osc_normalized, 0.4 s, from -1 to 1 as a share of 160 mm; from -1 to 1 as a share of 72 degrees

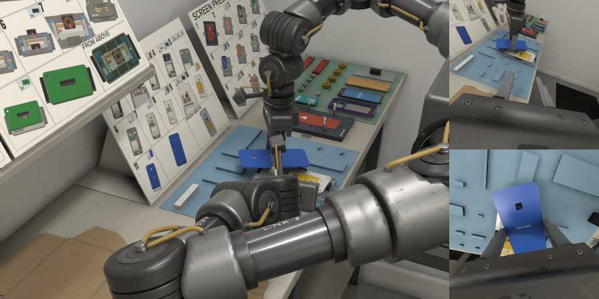R 487 -244 54, 0 0 -100, 51 -86 0, 77. L 359 10 144, 20 -88 -44, -98 -22 0, 40. Base. Camera 18 1048 823, 36 -79 -49, -90 -43 4

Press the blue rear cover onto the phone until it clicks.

[-0.299, 0.081, -0.051, 0.001, 0.001, -0.341, -0.21, 0.000, 0.000, 0.000, 0.000, 0.000, 0.000, 0.28, 0.000, 0.000, 0.000]
